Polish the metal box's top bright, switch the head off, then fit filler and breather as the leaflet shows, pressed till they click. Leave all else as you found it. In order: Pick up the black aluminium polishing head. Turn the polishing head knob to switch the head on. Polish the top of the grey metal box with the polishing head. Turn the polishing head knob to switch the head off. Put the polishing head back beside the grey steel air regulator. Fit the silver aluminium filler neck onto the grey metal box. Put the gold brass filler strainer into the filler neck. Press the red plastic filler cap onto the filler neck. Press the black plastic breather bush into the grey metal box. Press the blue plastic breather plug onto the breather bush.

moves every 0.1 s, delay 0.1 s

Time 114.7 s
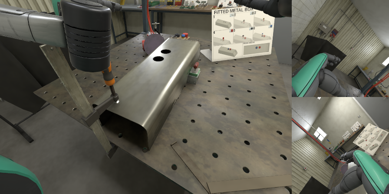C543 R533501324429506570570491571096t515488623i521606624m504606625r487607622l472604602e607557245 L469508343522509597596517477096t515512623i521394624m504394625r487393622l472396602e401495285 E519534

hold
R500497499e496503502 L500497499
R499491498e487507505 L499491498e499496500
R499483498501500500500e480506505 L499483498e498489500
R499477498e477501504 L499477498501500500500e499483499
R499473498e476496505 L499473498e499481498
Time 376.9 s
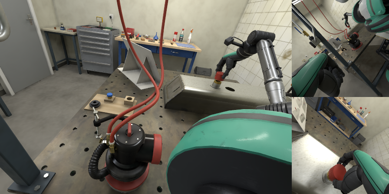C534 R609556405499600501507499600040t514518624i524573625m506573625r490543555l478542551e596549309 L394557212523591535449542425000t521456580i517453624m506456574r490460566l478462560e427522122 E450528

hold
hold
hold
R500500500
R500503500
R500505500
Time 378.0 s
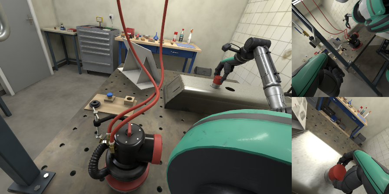C534 R609562405499600501507499600040t514518624i524573625m506573625r490543555l478542551e597551307 L394557212523591535449542425000t521456580i517453624m506456574r490460566l478462560e427522122 E450528

R500507499
R500506500
R500506500
R500507500
R500507500t501526493m501488497
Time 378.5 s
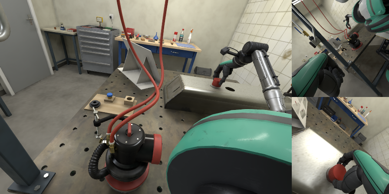C534 R609565405499600501507499600040t514518624i524573625m506573625r490543555l478542551e598553306 L394557212523591535449542425000t521456580i517453624m506456574r490460566l478462560e427522122 E450528

R500507500
R501509500
R501511500
R501512500
hold
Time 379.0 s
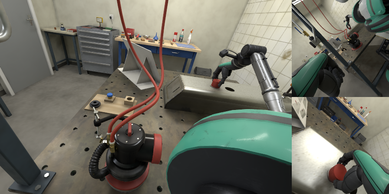C533 R609567406499600502507498600040t513519624i524573625m507574625r490543555l478542551e598554306 L394557212523591535449542425000t521456580i517453624m506456574r490460566l478462560e427522123 E450528

Rt504526494m499486496
hold
hold
R501498501t502513498i499493499m500493499
R502495500t501500500i501500500m501500500
R501495500t500499500i500501500m501501500
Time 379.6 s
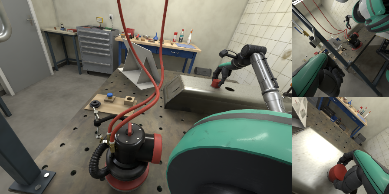C533 R609567406499600502507498600041t512518624i524574626m506575625r490543555l478542551e598554306 L394557212523591535449542425000t521456580i517453624m506456574r490460566l478462560e427522122 E450528

R500492499t499500500i500502500m500502500
R499484499t499499500i499502500m500502500
R497477499500500499500t500499500i500503500m500503500
R483475496502497499500t501493500i500509500m500508500r500498504l501498503
R467477492506493499500t502494500r500499503l500499503
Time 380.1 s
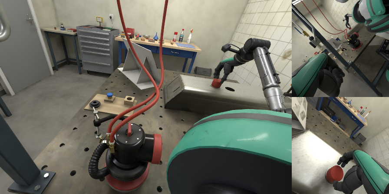C533 R609562405499600502507499600046t512516624i524576626m507577625r490543555l478542551e597552307 L394557212523591535449542425000t521456580i517453624m506456574r490460566l478462560e427522122 E450528

R455485488508490500500r500498506l501497504
R449494486509488500500i500501500r500499503l501499505e507515483
R446502487510487501500t501499500l500500503
R446507488510487502500r500500502l500500503
R447511488511487503500
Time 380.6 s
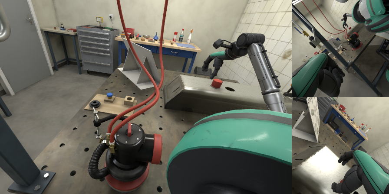C534 R588554401500599514492486599060t514510624i524584626m506584625r490541561l479539556e599558301 L394557212523591535449542425000t521456580i517453624m506456574r490460566l478462560e427522122 E450528

R447514489511486504500r500500502l501499502
R448517490511485504500r500500502
R449520491511485505500r500500502e498519484
R450522492511485506500r500500502e498518484
R451524493510485506500
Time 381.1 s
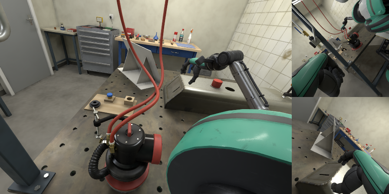C534 R557561396488593534468464587060t515509624i524584626m506584625r490541564l479539559e599570292 L394557212523591535449542425000t521456580i517453624m506456574r490460566l478462560e427522122 E450528

R451525494510485506500r500499501
R451525495509486506500
R451525495508488506500
R450524495506489505500
R449522496505490504500
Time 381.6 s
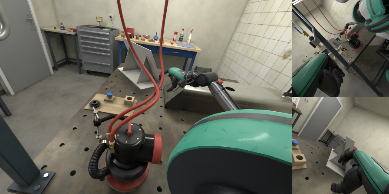C534 R531573393470584544452446569060t515509624i524584626m507584625r490540566l479539559e596578288 L394557212523591535449542425000t521456580i517453624m506456574r490460566l478462560e427522122 E450528

R449520496504491504500
R448518495503492503500
R447516495502493502500
R447514495501494501500
R446512494500495500500
